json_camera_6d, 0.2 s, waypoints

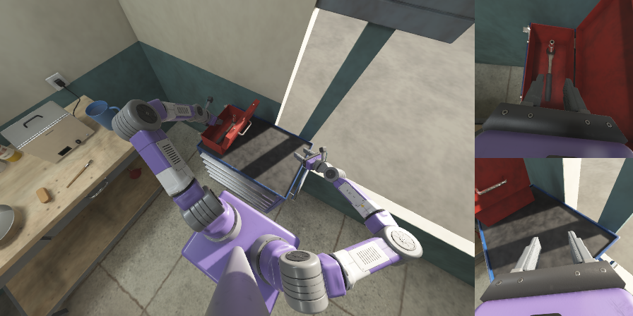R 358 -29 895, -38 -48 79, 90 -38 20, 55. L -115 -222 925, 37 -8 92, 79 55 -27, 40. Camera 953, 0 -44 -90
{"right": {"position": [0.358, -0.029, 0.895], "rotation": [-0.209, -0.788, -0.579, 0.903, -0.383, 0.195], "gripper": 0.055}, "left": {"position": [-0.115, -0.222, 0.925], "rotation": [0.488, -0.829, -0.271, 0.789, 0.552, -0.269], "gripper": 0.040}}

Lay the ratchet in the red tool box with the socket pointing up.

{"done": true}
